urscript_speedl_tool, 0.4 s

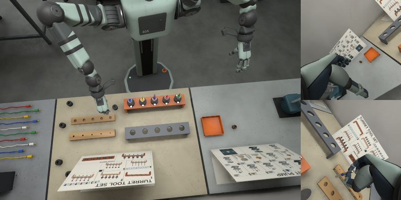R -237 893 265, -1 100 -1, 20 -1 -98, 0, tips 14 29 91, 16 45 92, 5 37 57, -9 35 51. L 412 732 461, 0 100 0, -23 0 97, 81, tips 13 10 103, 18 -89 104, 3 -89 105, -11 -90 102. Base. Camera 1087, 0 94 34, 100 0 0

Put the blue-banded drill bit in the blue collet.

speedl(in_tool([0.235, -0.085, -0.069, 0.01, -0.01, -0.18]), a=5) # right
rq_move(255) # right
set_thumb([0.000, 0.000, 0.000]) # right
set_index([0.000, 0.000, 0.000]) # right
set_middle([0.000, 0.000, 0.000]) # right
set_ring([0.000, 0.000, 0.000]) # right
speedl(in_tool([-0.001, 0.000, 0.000, 0.00, 0.00, 0.00]), a=5) # left
rq_move(0) # left
set_thumb([0.000, 0.000, 0.000]) # left
set_index([0.000, 0.000, 0.000]) # left
set_middle([0.000, 0.000, 0.000]) # left
set_ring([0.000, 0.000, 0.000]) # left
set_base([0.000, 0.000, 0.000])
